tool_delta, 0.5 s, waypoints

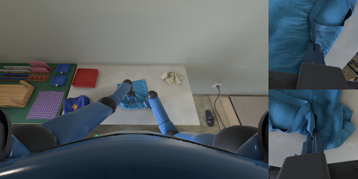R 126 932 325, 0 100 0, 88 0 47, 2. L -27 936 358, 12 94 -32, 31 -34 -89, 2. Base. Camera 964, 0 88 47, 100 0 0

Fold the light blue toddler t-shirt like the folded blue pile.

R497501492500501493498 L496507494505500503498 B500500500
